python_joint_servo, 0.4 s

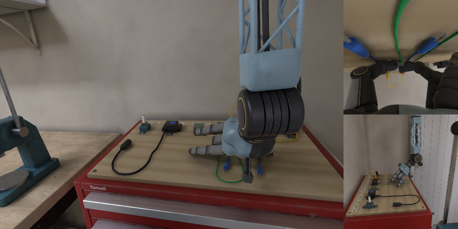R joints 73 70 -4 111 -62 -51 -75, 376 -560 10, 72 -18 -67, 38 91 16, 15, tips 0 -20 157, 30 125 157, 0 18 160, -30 122 159. Torso joints 866. Camera -116 -314 315, 94 -12 -33, -16 -98 -9
arm.servo_j([1.276, 1.218, -0.074, 1.931, -1.083, -0.895, -1.317])
arm.gripper.move(0.015)
arm.move_thumb(0.000, -0.020, 0.157)
arm.move_index(0.030, 0.125, 0.157)
arm.move_middle(0.000, 0.018, 0.160)
arm.move_ring(-0.030, 0.122, 0.159)
torso.move(0.866)

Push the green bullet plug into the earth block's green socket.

arm.servo_j([1.278, 1.223, -0.073, 1.928, -1.086, -0.897, -1.315])
arm.gripper.move(0.002)
arm.move_thumb(0.000, -0.015, 0.158)
arm.move_middle(0.000, 0.011, 0.160)
arm.move_ring(-0.030, 0.125, 0.157)
